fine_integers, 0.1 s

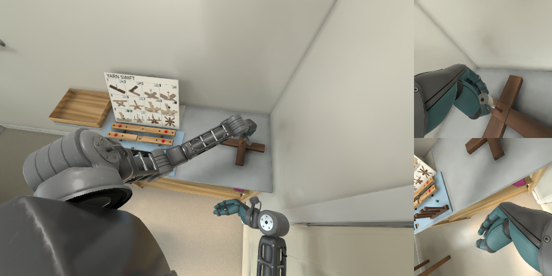R 252 79 172, -87 36 -33, 46 37 -80, 10, tips 15 34 125, 21 59 125, 4 59 125, -12 60 122. L 580 316 127, 2 2 -100, -98 -21 -2, 22, tips 15 -27 124, 24 -63 125, 6 -65 125, -10 -43 56. Base. Head 61 62. Camera 191 56 878, 23 41 -88, 87 -49 0
25152,7874,17183,-12551,-14713,4243,1001,1507,3436,12455,2075,5937,12531,399,5937,12523,-1250,6034,12194,57962,31552,12671,-24239,19602,-29,2196,1480,-2676,12405,2402,-6273,12519,591,-6472,12513,-993,-4300,5584,0,0,0,10574,10807

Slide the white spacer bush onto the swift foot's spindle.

25186,7891,17194,-12552,-14715,4239,1002,1509,3413,12388,2079,5956,12537,403,5900,12482,-1252,6027,12197,57914,31465,12071,-24234,19607,-38,654,1789,-5514,11401,2185,-4975,12092,540,-4970,11818,-992,-4308,5587,-3,4,0,10564,10807
